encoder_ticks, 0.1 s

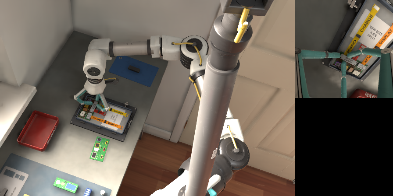R joints 111 30 -109 82 -80 77 107, 627 -82 775, 1 0 -100, -54 84 0, 23, tips 0 -18 168, 15 8 167, -16 9 167. Torso joints 207. Camera -29 344 2037, 37 -42 -83, -62 -77 11
3305,2388,808,2982,1137,2923,3264,23,0,-18,168,15,8,167,-16,9,167,207

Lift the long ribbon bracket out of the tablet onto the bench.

3305,2388,808,2982,1137,2923,3264,20,0,-15,168,13,7,167,-14,8,167,207
